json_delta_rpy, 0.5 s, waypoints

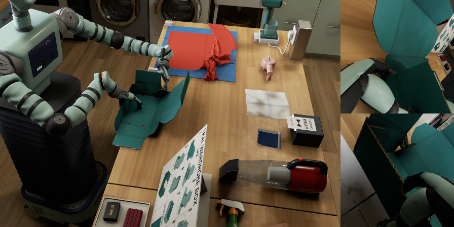R 452 59 911, 4 2 -100, 90 44 5, 65, tips 13 3 105, 18 80 105, 2 83 104. L 525 198 968, -37 -92 -10, -81 27 52, 68, tips 13 0 104, 18 -81 105, 3 -81 105. Base. Camera 1010 -1021 1966, -23 70 -67, 94 33 2

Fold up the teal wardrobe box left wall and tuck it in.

{"right": {"position": {"x": -1.5, "y": -0.4, "z": -6.6}, "rotation": {"roll": -0.8, "pitch": 2.3, "yaw": 0.3}, "grip": 0.75, "thumb": {"thumb_x": 0.1, "thumb_y": 0.2, "thumb_z": 0.0}, "index": {"index_x": 0.1, "index_y": -3.5, "index_z": 0.6}, "middle": {"middle_x": 1.2, "middle_y": -6.7, "middle_z": 1.4}}, "left": {"position": {"x": -2.8, "y": -2.0, "z": -0.3}, "rotation": {"roll": 0.1, "pitch": -0.1, "yaw": 0.5}, "grip": 0.69, "thumb": {"thumb_x": 0.2, "thumb_y": -10.5, "thumb_z": 0.7}, "index": {"index_x": -0.1, "index_y": 7.1, "index_z": 1.1}, "middle": {"middle_x": 0.1, "middle_y": 3.5, "middle_z": -0.2}}, "base": {"forward": -0.2, "left": 0.0, "turn_left": 0.0}}
